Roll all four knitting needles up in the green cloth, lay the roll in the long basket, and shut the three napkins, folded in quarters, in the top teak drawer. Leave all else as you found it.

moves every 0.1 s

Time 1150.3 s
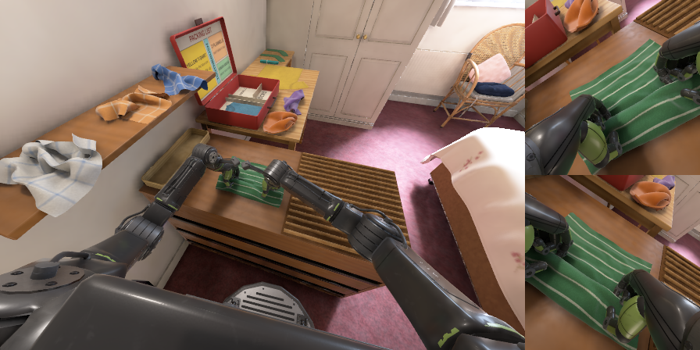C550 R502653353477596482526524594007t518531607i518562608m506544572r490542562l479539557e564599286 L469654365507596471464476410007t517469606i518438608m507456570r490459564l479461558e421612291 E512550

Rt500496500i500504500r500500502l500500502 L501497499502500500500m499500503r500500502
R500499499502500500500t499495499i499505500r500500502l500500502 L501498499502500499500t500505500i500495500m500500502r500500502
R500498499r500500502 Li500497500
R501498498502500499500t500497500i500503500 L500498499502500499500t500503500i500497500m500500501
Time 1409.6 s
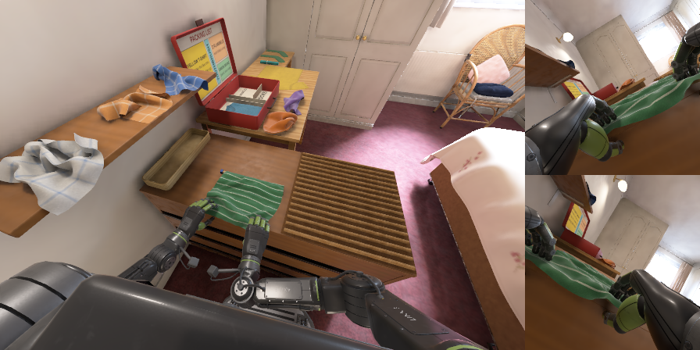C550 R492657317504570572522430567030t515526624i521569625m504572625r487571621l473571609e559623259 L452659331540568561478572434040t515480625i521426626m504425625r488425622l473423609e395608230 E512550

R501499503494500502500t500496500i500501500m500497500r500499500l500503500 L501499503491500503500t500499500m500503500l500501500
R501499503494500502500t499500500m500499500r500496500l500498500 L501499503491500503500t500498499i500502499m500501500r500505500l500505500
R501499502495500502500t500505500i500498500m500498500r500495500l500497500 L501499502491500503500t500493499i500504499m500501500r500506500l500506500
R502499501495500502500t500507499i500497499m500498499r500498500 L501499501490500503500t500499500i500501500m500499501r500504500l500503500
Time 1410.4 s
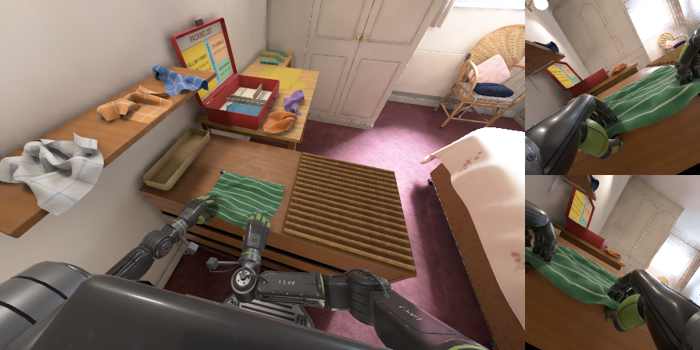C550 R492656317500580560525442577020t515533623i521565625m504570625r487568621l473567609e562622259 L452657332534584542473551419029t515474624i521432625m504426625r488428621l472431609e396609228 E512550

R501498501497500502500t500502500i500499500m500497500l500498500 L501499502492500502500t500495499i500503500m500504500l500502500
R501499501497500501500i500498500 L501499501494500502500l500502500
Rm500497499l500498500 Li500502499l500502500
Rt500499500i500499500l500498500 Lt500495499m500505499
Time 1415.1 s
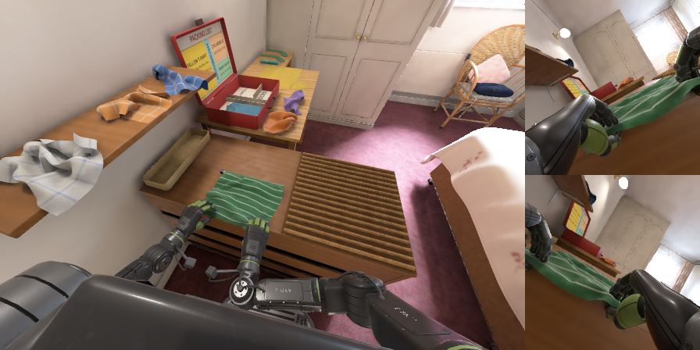C550 R491656317503570571522430568010t516538622i521561624m504566625r487569621l473561609e559622260 L450656331540569560478571433015t516465623i521438624m504433624r488429621l472435609e392606229 E512550

R500500498503500499500 L500499498504500499500i500502500m500502500l500502500
R500500498504500499500t500502499i500498499 L500499498504500499500t500499500r500501500
R500499498504500499500t500503499i500497499m501497499 L500498498504500499500
R500498499503500499500t500504499r501499500 L501497498503500499500t500499500i500501500m500501500l500501500
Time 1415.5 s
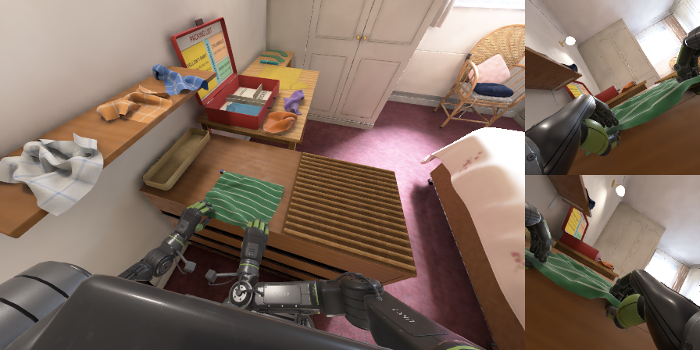C550 R490655316505566575521426564006t516540622i521559624m504563625r487569621l473561609e558623259 L450656330541564564479575438011t516464622i521440624m504434624r488430621l472437609e392605229 E512550

R500498499t500504499i500497500 L501497498502500499500t500499500l500501500
R500498499501500500500t500504499m500499500r500499500l500499500 L500498499502500499500t500497500i500502500m500502500r500501500l500501500
R500497499501500500500t500505498i499497499m500498499 L500498500t499503502i500501501m500503501r499504500l500503500
R501497500t500506498i499496499m500497500r500499500l500498500 L501497500t499503502i500502501m500503501r499512500
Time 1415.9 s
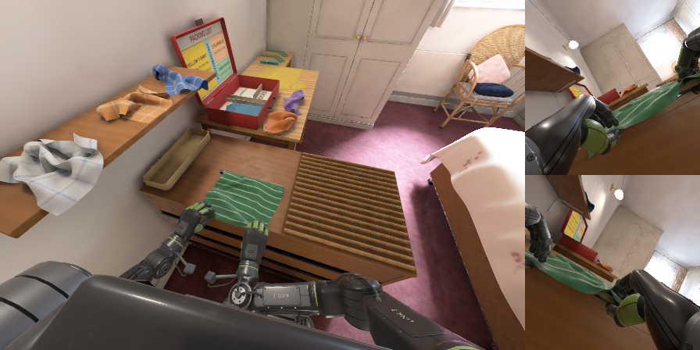C550 R490655316505565576521425562000t516544621i521557624m504561624r488568621l473560609e557623259 L450655330542562566480578440009t516463623i521441625m504436625r488432621l472439609e392605229 E512550

R501497500499500501500t500506498 L501496500498500501500t499501502i500503501m500504501r500505500l500503500
R501497501497500501500t501507497i500494498m500498500r500499500 L501496501495500502500t500498501m500505500r500505500
R500496501495500501500t501509496i500493497m500498499r500499500l500499500 L501496501494500502500t500496500i500506500m500505500r500505500l500506500
R501497501495500502500t501510496i500492497m500498499r500499500 L501497501494500502500t500495500i500506500m500506500r500505500
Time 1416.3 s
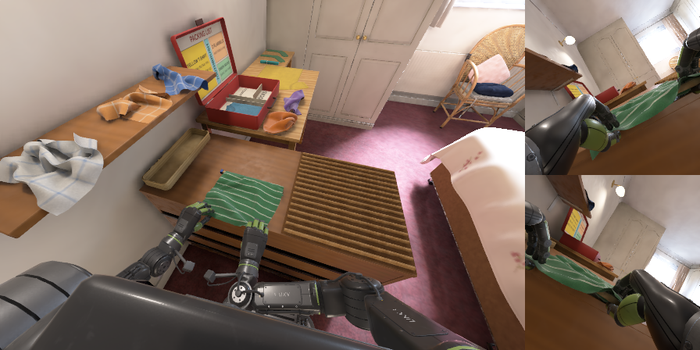C550 R490654316504568573521428566000t516545621i521557624m504559624r488566621l473559609e558623259 L450654329541567562479573436004t515463625i521445626m504442625r487441622l472443609e391604228 E512550

R501497501495500502500r500499500 L501497501494500502500t500495500i500507499m500505500r500505500l501506500
R501498501495500502500r500499500 L501497500494500502500t500495500i500507498m500506500r500505500l501506500
R501498500497500501500r500499500l500499500 L501497500496500502500t500493499m500506499r500505500
Rr500499500 L501498500498500501500t500493499m500506499r500506500
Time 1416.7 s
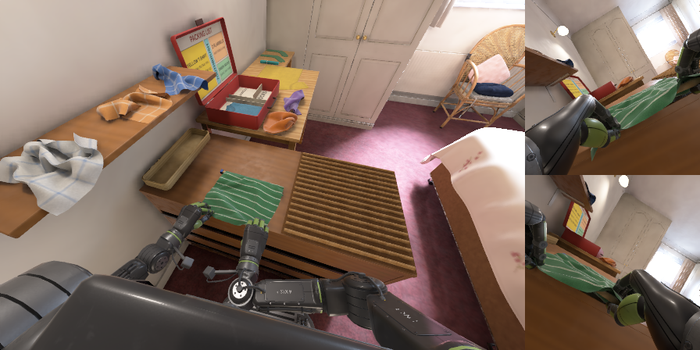C550 R490653316503572569523432570000t516545621i521558624m504558624r488565621l473558609e559622260 L450653329539572557477568430000t515460625i522449626m504449626r487447622l473451610e391604227 E512550

R501499500499500500500r500499500 Lt501494498i499504499m500501499r500506500
Rr500499500 Lt502486495i499509497m500503498
Rr500499500 Lt502478491i498513495m501505497
Rm500498499r500499500 Lt503476490i498514494m501506497
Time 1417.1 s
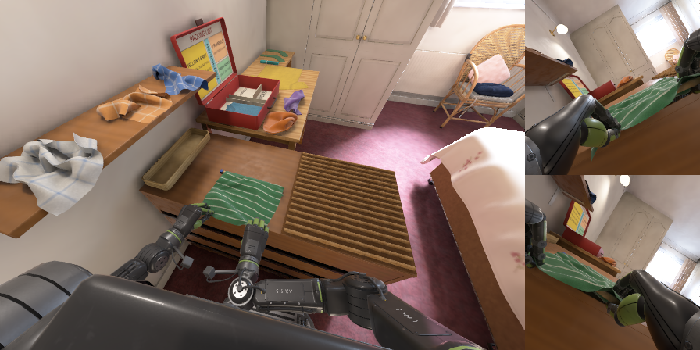C550 R490653316503573568523433571000t516545621i521558624m504558624r488564621l473557609e559622260 L450653329539573557477567430000t514459625i522449626m504450625r487453622l473451609e391604226 E512550

Rr500499500
Rr500499500
Rr500499500
Rr500499500
Rm500498500r500499500
Rr500499500
Rr500499500
Rr500499500
Ri499491497r500499500
Rt501510496
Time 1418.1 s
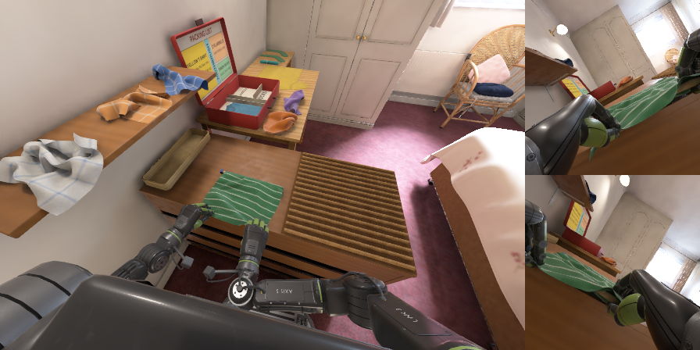C550 R490653316503573568523433571000t516545621i521558625m504558624r488560621l473557609e559622260 L450653329539573557477567430000t514459625i521449626m505450625r487453622l473451609e391604226 E512550

Rm500498499r500499500
hold
Rr500499500l500499500
Rr500499500
hold
Rr500499500
hold
Rr500499500
hold
Rr500499500
hold
Rr500499500
hold
Rr500499500
hold
Rr500499500
hold
Rr500499500
hold
Rr500499500
hold
Rr500499500
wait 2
Rr500499500
hold
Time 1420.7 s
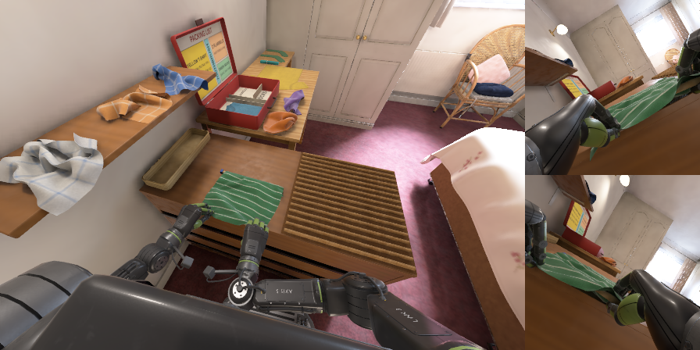C550 R490653316503573568523433571000t515545621i521558625m504558624r488554621l473556609e559622260 L450653329539573557477567430000t514459625i521449626m505450625r487453622l473451609e391604226 E512550

hold
Rr500499500
Lt503478491i498513494
R501498502499500501500t501508497 L501498502498500500500t503480492i498513495m500505498
R502497504497500502500t501507497i500492497 L502496505496500501500t503481493i499513495
R503496506495500502500i500492498 L503494507495500502500i500513495m500504498
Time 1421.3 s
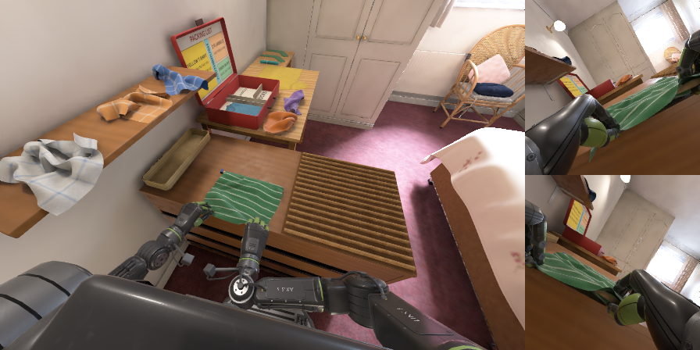C550 R491653314502574567524435572000t515545621i521558625m504558624r488553621l473556609e561623258 L451653328538575554476565428000t513459625i520449626m504451625r487453622l473451609e393605225 E512550

R504495507494500502500t501506498i500493498 L503493507494500502500t503482493
R504494508493500502500m500499500 L504492507493500502500i500511496
R504494509492500502500m500499500 L504492508493500503500
R503496509492500502500l499499500 L504493509493500503500
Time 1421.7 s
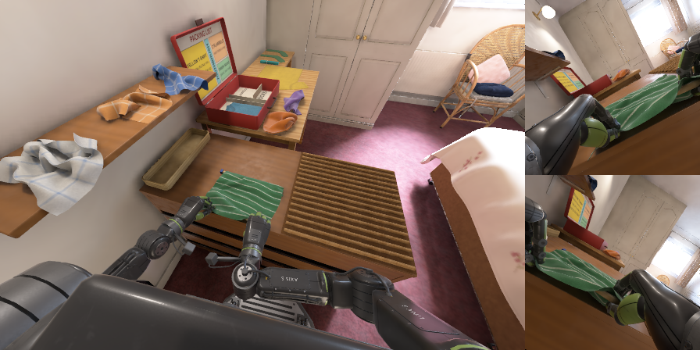C550 R492651320499582557526445579000t516545622i521557625m504557624r488553621l473556609e562621262 L451649334535582546474555421000t514459625i521449626m504450625r487453622l473451609e395607227 E512550

R503497508493500503500i499493498 L503494509492500503500
R504497509493500503500 L503496509492500503500t502483494
R504498510492500503500 L504496509492500503500
R504499510491500503500m500498500 L504497510491500503500e510511513
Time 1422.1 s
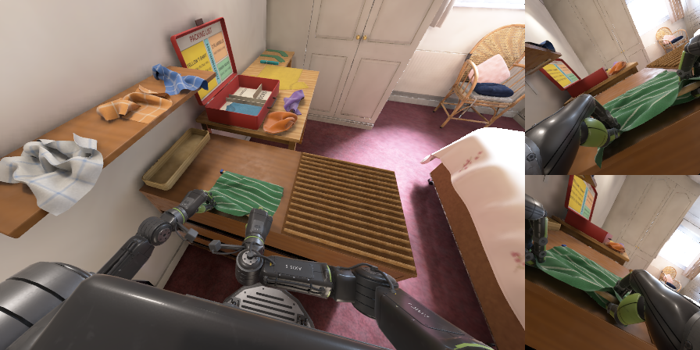C550 R493650323495588547528456585000t515545622i521557625m504557624r488553621l472555609e564620263 L452648337532588535471544415000t514459625i522449626m504450625r487453622l473451609e398611231 E512550

R504499511491500503500 L504497511491500503500e509511517
R504499511491500503500 L504497511491500503500e505508521
R505500511490500503500t501507497l500499500 L504498511491500503500
R505500511491500503500i500493497 L504498510491500503500
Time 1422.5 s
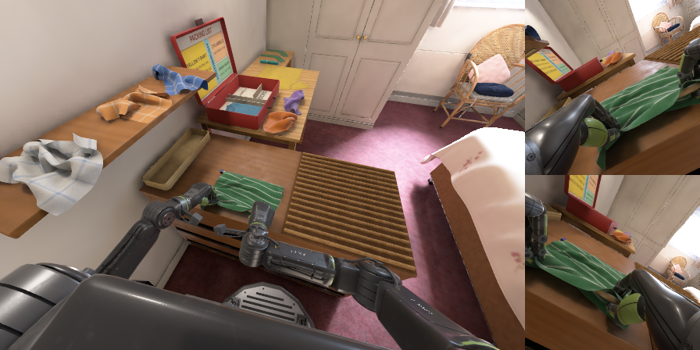C550 R494651328491594534530470591000t515545622i521557625m504556625r488553621l472555609e565618265 L453648341528593523470531410000t514459625i522449626m504450625r487453622l473451609e401615240 E512550

R504500510492500502500 L504498509492500503500
R503500508494500502500 L504497508493500503500
R502499506495500502500t501507498 L503497506495500502500
R502499503 L502498503497500501500
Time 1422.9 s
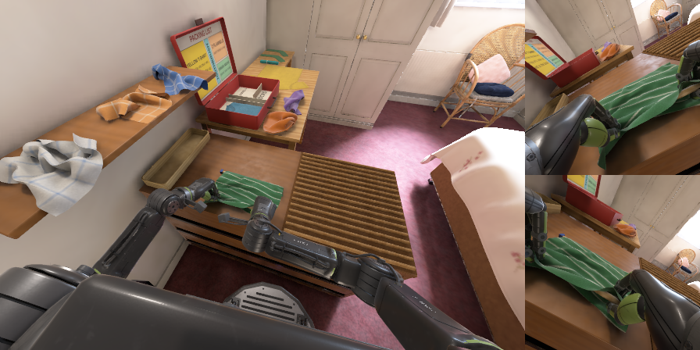C550 R495651330489596526530479593000t516545622i521557625m504557625r488553621l472554609e565617267 L454647344525596514469521407000t514459625i522449626m504450625r487453622l473451609e401616248 E512550

hold
hold
Ri499492498m500498499
hold
Rt501507497
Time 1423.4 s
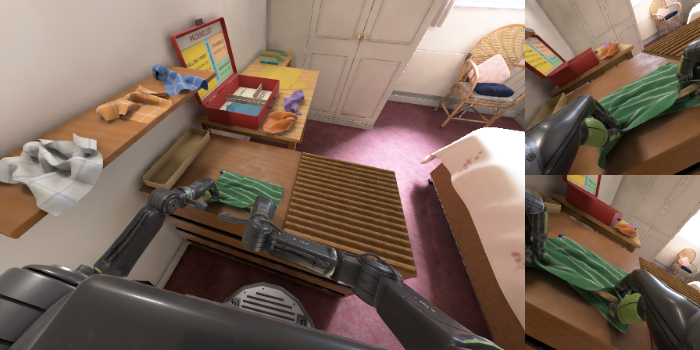C550 R495651331489596526530479593000t515545622i521557626m504556624r488553621l472554609e565617267 L454647344524596513469521407000t514459625i522449626m504450625r487453622l473451609e402616249 E512550

Rt501508497i500492497m500498499l500499500
hold
hold
L501499499
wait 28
R501499501498500501500 L500498500
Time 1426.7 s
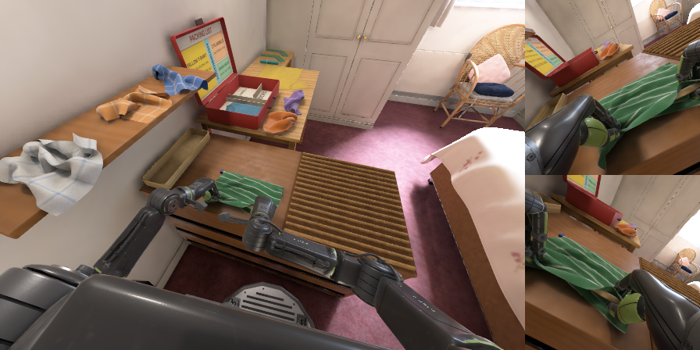C550 R495651330489596526530479593000t515545622i521557625m504556624r488553621l472554609e565617267 L455647344524596513469521407000t514459625i522449626m504450625r487453622l473451609e402616249 E512550

R502499502496500501500t501505498i499493498r500501500l500501500 L500498501499500500500
R502499503496500502500t500498500i499497499m500501500r500503500l500504500 L500497502
R502499503496500502500t500490502i500503500m500504501r500507501l500506500 L500497502498500501500
R502499502495500501500t500489502i500504500l500507500
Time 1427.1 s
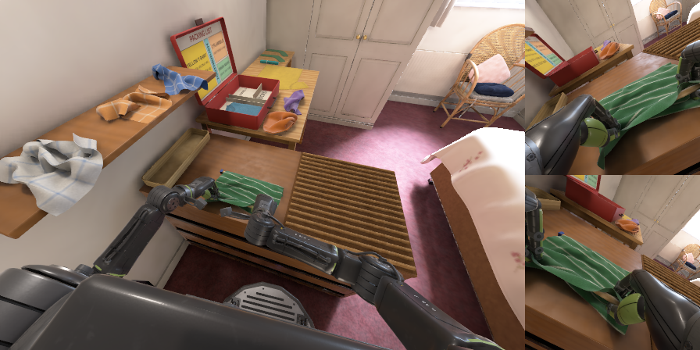C550 R495651332486597520531485594000t515542623i521556625m504557625r488557621l472557609e565616268 L454647345524596511469519407000t514459625i522449626m504450625r487453622l473451609e401616250 E512550

R501499502495500501500t500488502i500506500m500505501r500506500l500507500 L501497501498500501500
R501499502496500502500t500494500l500505500 L501497501
R501499501497500501500t500496500i500504500m500504500r500504500l500505500 L501497501499500500500
R502499500497500501500i500502500m500502500l500503500 L501498500499500501500
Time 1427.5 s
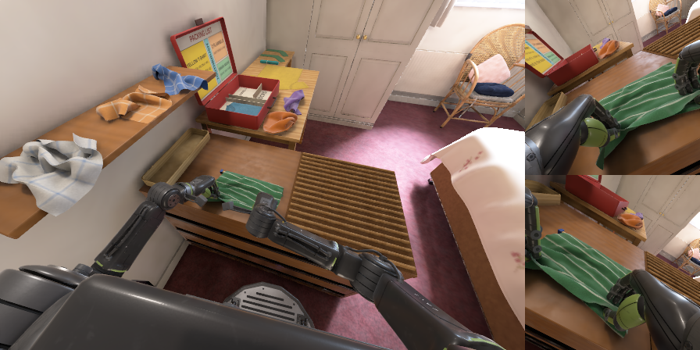C550 R496651332485598514531492595017t515531624i521563625m504563625r488563621l473565609e565616269 L454646345523597509469517407000t514459625i522449626m504450625r487453622l473451609e401616252 E512550

R501499501498500501500t500497500i500503500m500503500r500503500l500503500 L501498500499500501500
R501499501498500501500 L501498500499500500500
R501499500498500501500t500496500i500503500m500503500r500503500l500503500 L501498500499500500500
R501499500 L501497500499500501500
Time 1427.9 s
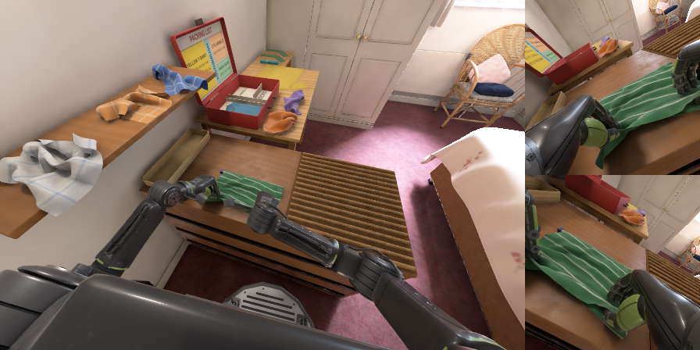C550 R496651333483598511531495595022t515528624i521565625m504565625r488566621l473568609e565616270 L454646345523597508469515406000t514459625i522449626m504450625r487453622l473451609e401616253 E512550

R501499500499500500500t500499500
R501498500e500497504 L501498500
R501497500 L501497500
R501496500 L501497500
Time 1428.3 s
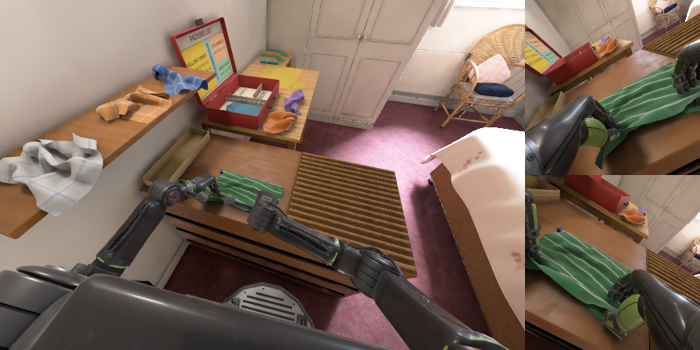C550 R496651333483598509531496595025t515527624i521567625m504567625r488568622l473570609e565615271 L454645346522597507468514406000t514459625i522449626m504450625r487453622l473451609e401616254 E512550

R500495499 L501497500
R500494499 L501497500
R500495499t500501500m500499500r500496500l500496500 L501497500
R501495500i500499500r500499500l500499500 L501497500
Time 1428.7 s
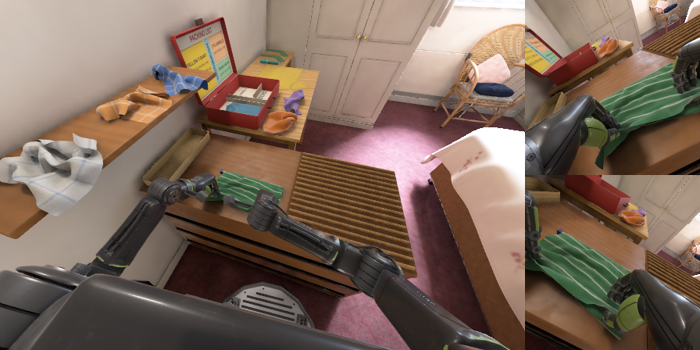C550 R496649333483598509531496595025t515527624i521567625m504567625r488567622l473569609e565614271 L455644346522597507468514406000t514459625i522449626m504450625r487453622l473451609e401616255 E512550

R501496500
hold
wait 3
R500498499
hold
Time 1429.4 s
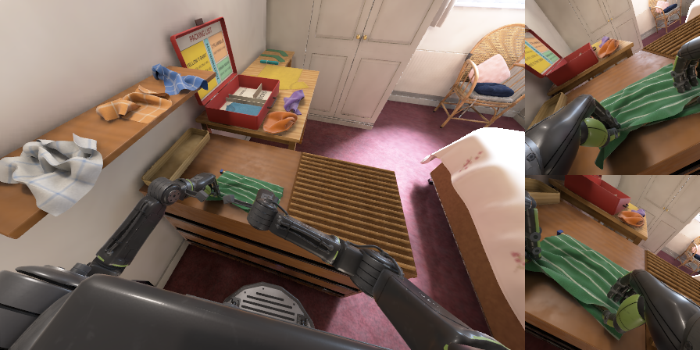C550 R496648333483598509531496595024t515528624i521566625m504566625r488567622l473569609e565614271 L455644346522597507468514406000t514459625i522449626m504450625r487453622l473451609e401616255 E512550

hold
R501499499
hold
hold
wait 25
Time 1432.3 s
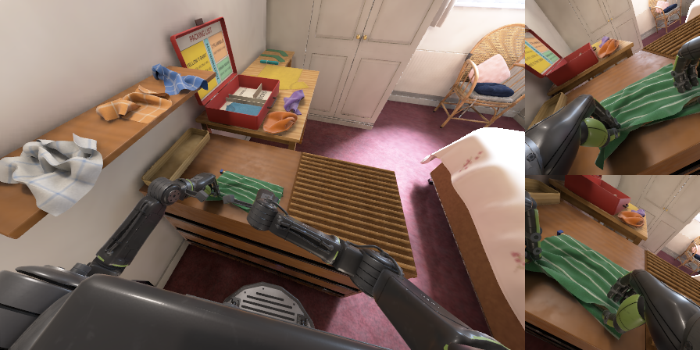C550 R496648333483598509531496595024t515528624i521566625m504566625r488567622l473569609e565614271 L455644346522597507468514406000t514459625i522449626m504450625r487453622l473451609e401616255 E512550

hold
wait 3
R500499498504500499500 L501497499
R499499497509500497500 L501495499501500499500
R499500496512500496500 L500493499
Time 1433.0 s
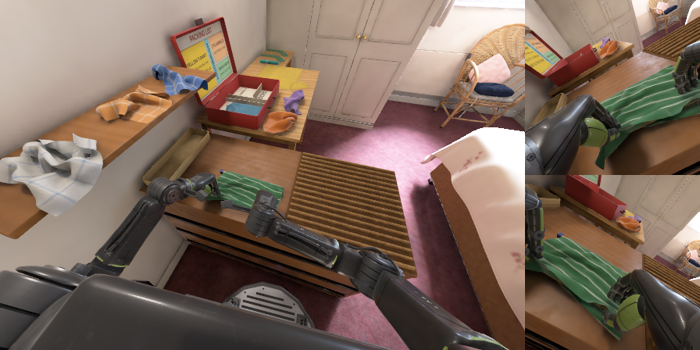C550 R495648332486597518531487594024t515528624i521566625m504566625r488567622l473569609e565615270 L455643346523597508469515406000t514459625i522449626m504450625r487453622l473451609e401615255 E512550

R499500496514500496500 L500493499501500500500
R499499497515500496500e500502497 L501493499502500500500
R499499497514500495500r500497500l500497500 L501494499
R499499498513500495500t500505499i500498499m500498499r500494500l500494500 L500495499502500499500
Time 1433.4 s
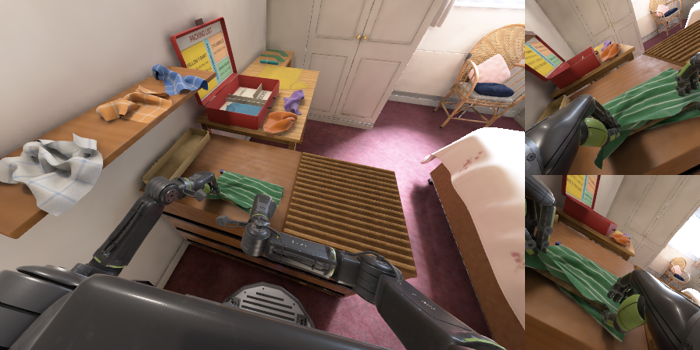C550 R495648332493592538529465589023t515528624i521566625m504566625r488565622l473567609e565616268 L455640346523597510469517407000t514459625i522449626m504450625r487453622l473451609e400615254 E512550

R499500499513500496500t500502500i500498500m500498500r500498500l500498500 L500495499
R500499500513500497500t500503500m500499500r500497500l500497500 L501494499502500500500
R500499500512500497500i500498501m500498501r500501500l500501500 L501494500502500500500
R501500500509500497500t500503500i500499500m500499500r500497500l500497500 L501495499
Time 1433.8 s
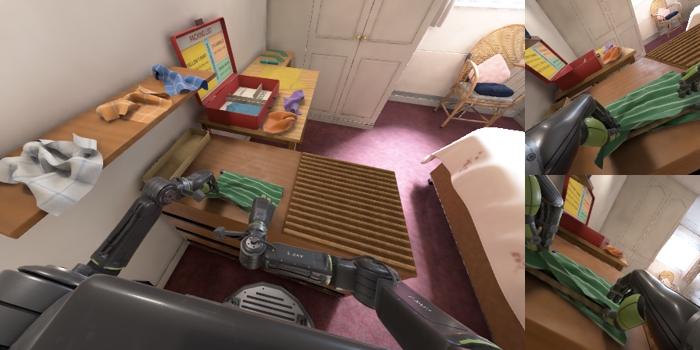C550 R495647333498584554527448581017t515531624i521563626m504564626r488562622l473564609e564618267 L455639346524596513469520407000t514459625i522449626m504450625r487453622l473451609e400615253 E512550

R500499500507500498500t500499500r499500500l499500500 L501496499501500499500
R500499501504500499500t500499501i500499500m500499500r500501500l500501500
Rt500499500m500499500
hold
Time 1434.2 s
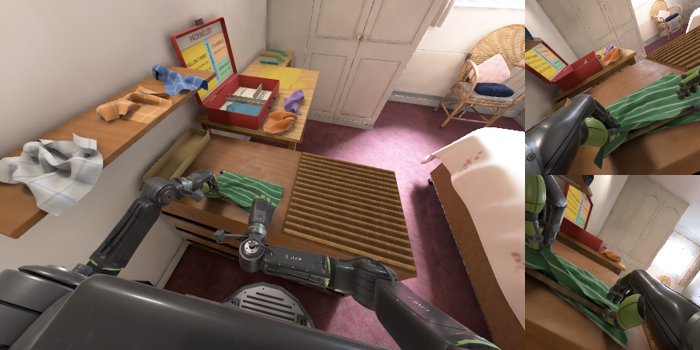C550 R495647333499581558526444579017t515531624i521562625m504563625r488563622l473565609e564618266 L455638346525596513469521407000t514459625i522449626m504450625r487453622l473451609e400615253 E512550

hold
R501499499
hold
hold
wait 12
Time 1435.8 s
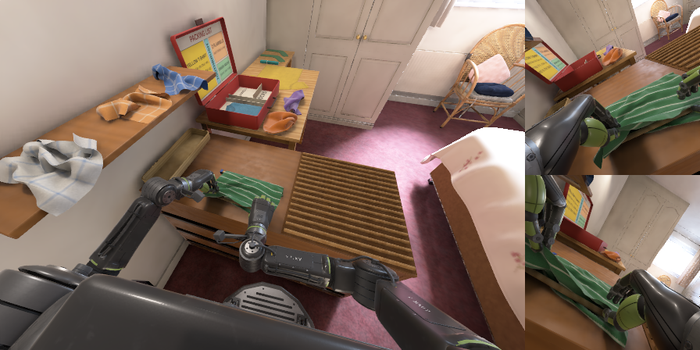C550 R495647333499581558526444579016t515531624i521562625m504563625r488563622l473565609e564618266 L455638346525596513469521407000t514459625i522449626m504450625r487453622l473451609e400615253 E512550

hold
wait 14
R500499501495500501500
R500499503490500503500i500499500r500496500l500496500e501496506
R500498505485500505500r500499500l499500500
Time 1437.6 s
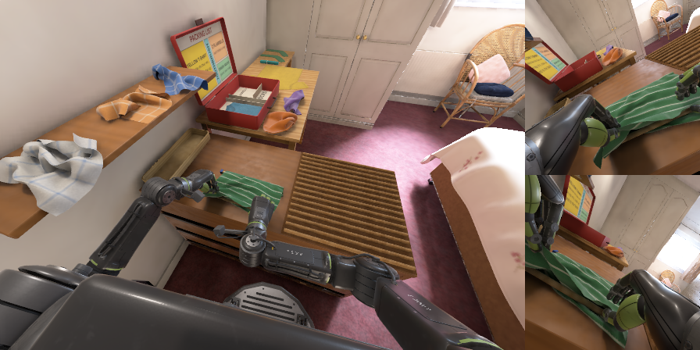C550 R495647334497585552527450583016t515531624i521562625m504563625r488562622l473564609e564617267 L455638346525596513469521407000t514459625i522449626m504450625r487453622l473451609e400615253 E512550

R501499506483500506500r500501500l500501500
R500499505482500506500
R501499504484500505500i500499500r500498500l500498500
R501499504488500504500t500504499i500497499m500498499r500494500l500494500
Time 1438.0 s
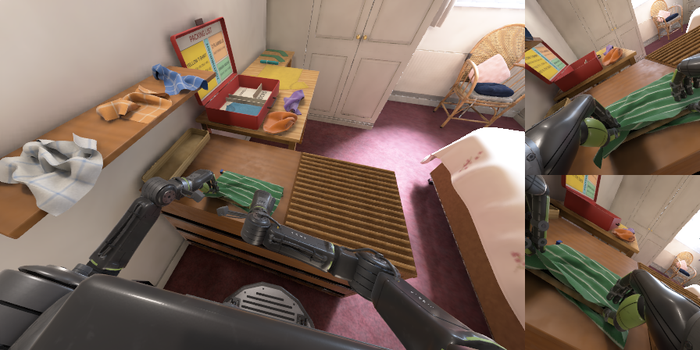C550 R494648335489596527530478593015t515531624i521561625m504562625r488561622l473563609e564616270 L455638346525596513469521407000t514459625i522449626m504450625r487453622l473451609e400615253 E512550

R501500502492500503500t500502500i500499500m500498500r500499500l500499500
R500499500497500501500t500504499i500498499r500497500l500496500
R500499498503500499500t500502501i500499501m500497501r500501500l500501500e500499502
R500499497508500498500t500502500i500498500m500499500r500496500l500496500
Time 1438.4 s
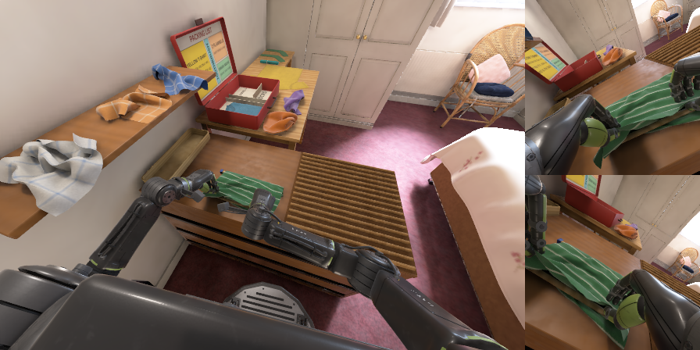C550 R494648335488596524530481593010t515535624i521559625m504560626r488558622l473560609e563615271 L455638346525596513469521407000t514459625i522449626m504450625r487453622l473451609e400615253 E512550

R500499496510500497500t500501501m500497500r500499500l500499500
R499499495511500496500t500502499i500498499m500498499r500495500l500495500
R499499495512500496500t500507498i500496499m500497499
R500499497510500497500t500502500i501500500m500499500
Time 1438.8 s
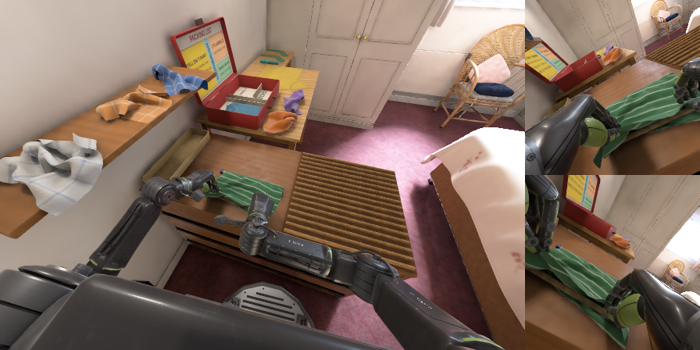C550 R494648334494591541529462588002t515540623i521555624m504557625r488553622l473555609e563616269 L455638346525596513469521407000t514459625i522449626m504450625r487453622l473451609e400615253 E512550

R500499498508500498500t500505499i500498500m500498500
R500499498505500499500t500500501i500498501m500496500r500494500l500495500
R500499498503500499500t500501501m500495500l500495500
R501499499502500499500t500501501i500496500m500496500l500495500
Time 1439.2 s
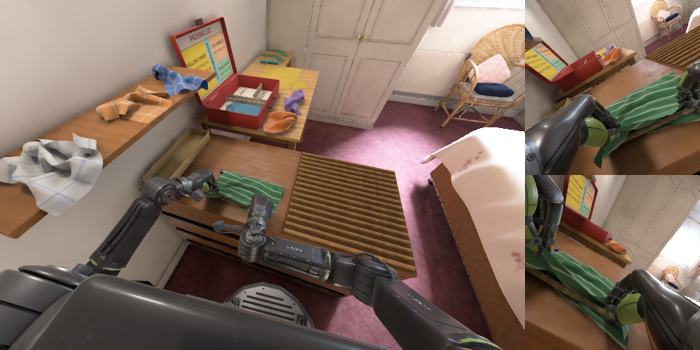C550 R494647334496588547528456585000t515540624i521554626m504553625r488548622l473551609e563617268 L455638346525596513469521407000t514459625i522449626m504450625r487453622l473451609e400615253 E512550

R501499499502500499500t500503500i500494499m500495500
R501499499t500505500m500495500
R500499499501500500500t500506500i500494499m500495500
R500498499502500500500t500506498i499497499m500498499
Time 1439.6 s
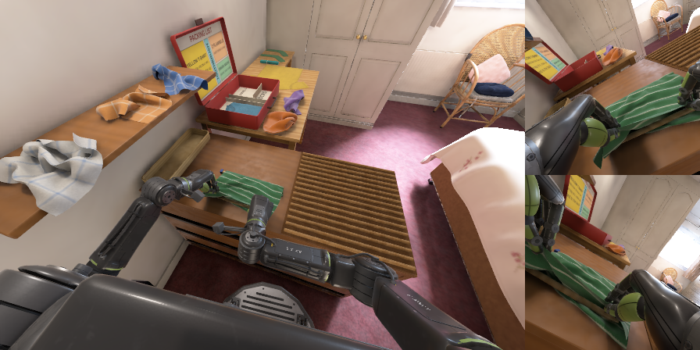C550 R494647334496587549528454584000t515540626i522552626m504550627r488547622l473549610e563617268 L455638346525596513469521407000t514459625i522449626m504450625r487453622l473451609e400615253 E512550

Rt501513495i499492497m501496497
Rt502520492i499488495m501493496
Rt503521492
hold
Ri497489496
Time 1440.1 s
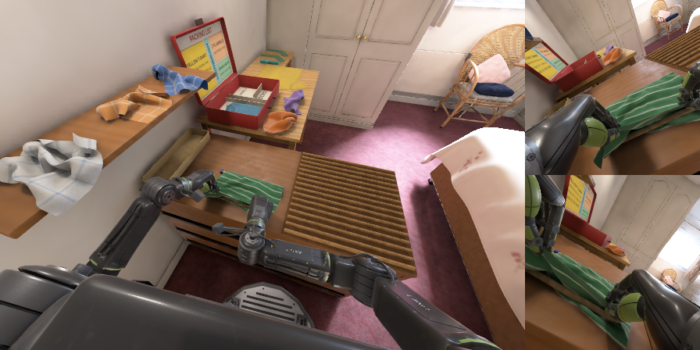C550 R494647334496587550528453584000t515542625i523551626m504549626r488547622l473549610e563617268 L455638346525596513469521407000t514459625i522449626m504450625r487453622l473451609e400615253 E512550

hold
hold
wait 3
R501497501499500500500 L501498501
R501495502 L501497502501500500500
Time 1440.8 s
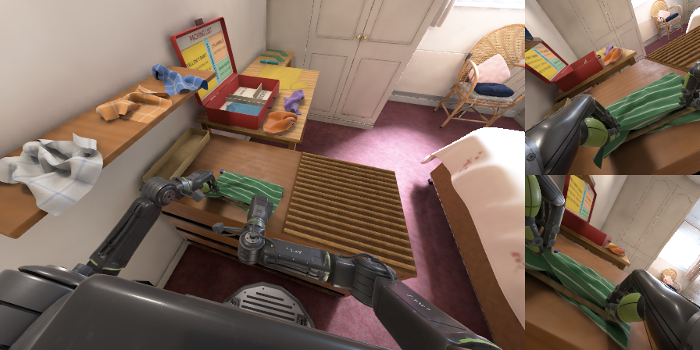C550 R494647334496587549528453584000t514542625i521551626m504549626r488547622l473549609e563617268 L455638346525596513469521407000t514459625i522449626m504450625r487453622l473451609e400615253 E512550

R501493502498500501500e501496505 L501497502502500500500
R501493502497500501500e501495506 L502497502502500500500
R502492503498500501500 L503496503502500499500
R502491504498500501500 L503496504502500499500
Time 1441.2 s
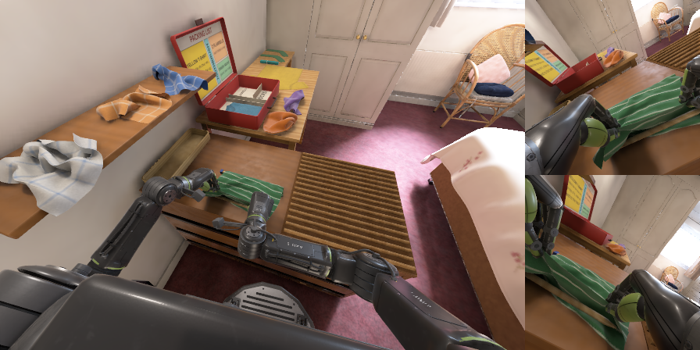C550 R494644335495588546528456586000t514542625i521551626m504549626r488547622l473549609e564616270 L455637348525595516469524408000t514459625i522449626m504450625r487453622l473451609e401615254 E512550

R502490504498500501500 L502496504502500500500
R502490504498500501500 L502495504502500500500
R502490505 L503494505502500499500
R502489505499500500500 L503493506
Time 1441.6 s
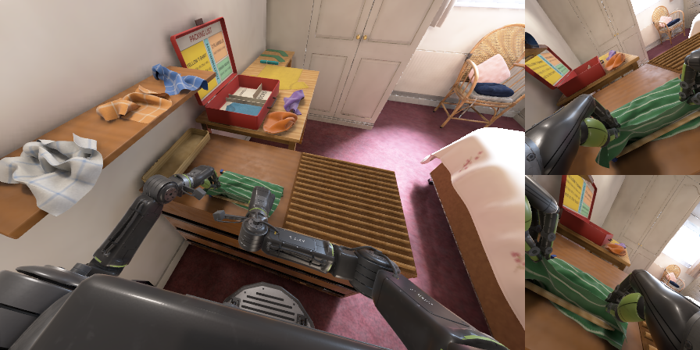C550 R495640337494590544529459587000t514542625i521551626m504549626r488547622l473549610e564614271 L456635350526595519469526409000t514459625i522449626m504450625r487453622l473451609e401616255 E512550

R503488506499500500500 L503492506502500500500
R503487507499500501500 L503491507502500500500
R503487508499500501500 L503490508502500499500
R504487509499500500500 L503490509502500499500
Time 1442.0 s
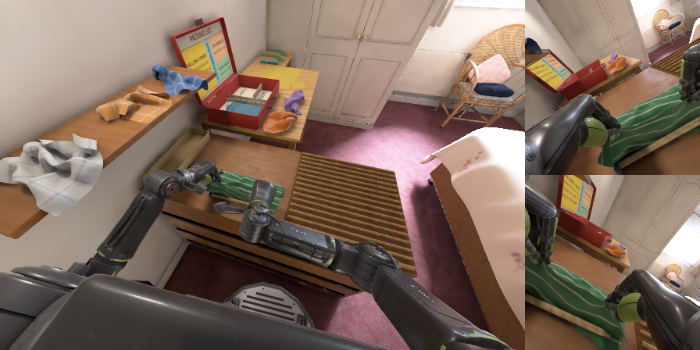C550 R495636341494590542529461588000t514542625i521551626m504549626r488547622l473549609e564613274 L457632353527594521470529409000t514459625i522449626m504450625r487453622l473451609e402616258 E512550

R504486510 L503490509
R504486510e501492510 L504489510502500500500
R504486510e501491510 L504488510502500499500
R504487510499500501500 L504489510502500499500
